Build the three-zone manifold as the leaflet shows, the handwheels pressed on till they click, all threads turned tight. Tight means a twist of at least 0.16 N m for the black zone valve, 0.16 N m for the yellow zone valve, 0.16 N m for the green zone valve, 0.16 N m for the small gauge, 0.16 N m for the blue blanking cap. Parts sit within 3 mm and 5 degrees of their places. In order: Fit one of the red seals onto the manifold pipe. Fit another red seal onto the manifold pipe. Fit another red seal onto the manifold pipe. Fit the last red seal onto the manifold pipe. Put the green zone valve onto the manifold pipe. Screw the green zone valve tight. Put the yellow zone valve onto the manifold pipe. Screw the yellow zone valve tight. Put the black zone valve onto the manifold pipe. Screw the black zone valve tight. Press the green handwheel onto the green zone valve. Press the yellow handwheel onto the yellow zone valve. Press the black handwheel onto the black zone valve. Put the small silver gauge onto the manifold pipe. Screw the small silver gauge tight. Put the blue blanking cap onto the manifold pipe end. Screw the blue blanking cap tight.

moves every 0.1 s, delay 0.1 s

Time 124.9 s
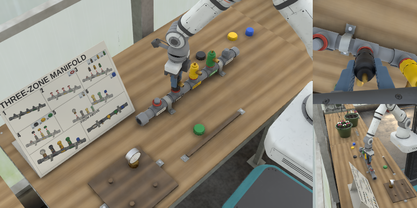C552 R511779492500600500544500590031e566648471

hold
hold
R500503499500523500500
R500503499500546500500
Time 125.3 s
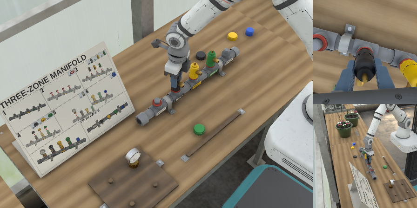C552 R511779492500600500546500589031e565649471

R500502500500557500500
R500502500501558500500
R501502500501558499500
R501502500501559499500
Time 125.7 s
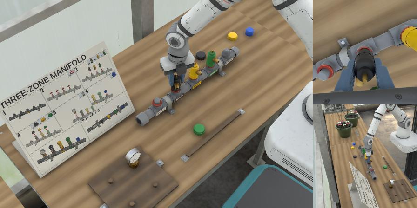C552 R511779492500600500592500540031e566649471

R501502500501559499500
R501502500501558499500
R501501500501558499500
R501501500500559499500
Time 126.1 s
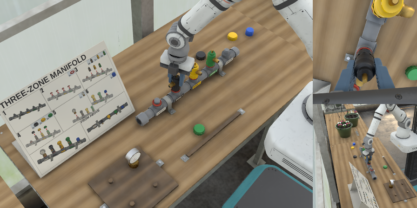C552 R510779492499600500587501451031e566649471

R501501500500559499500
R501501500500558498500
R502501499500558498500
R502501499500554499500
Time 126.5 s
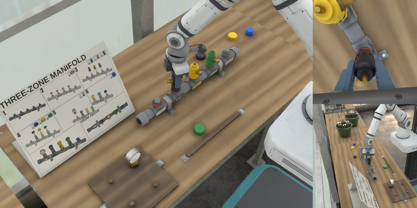C552 R510779492499600500523500403031e566649471

R502501499500535499500
R502501499500514499500
hold
hold
